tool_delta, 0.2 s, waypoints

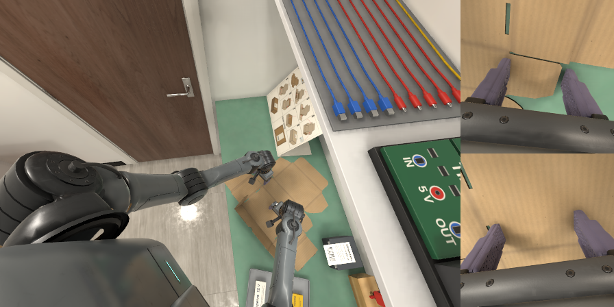R 239 955 78, 0 100 0, -65 0 76, 94. L 160 953 269, 4 100 -6, -63 8 77, 70. Base. Camera 970, 0 92 39, 100 0 0

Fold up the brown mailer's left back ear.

R507498509500501500501 L502500502500500501500 B500500500
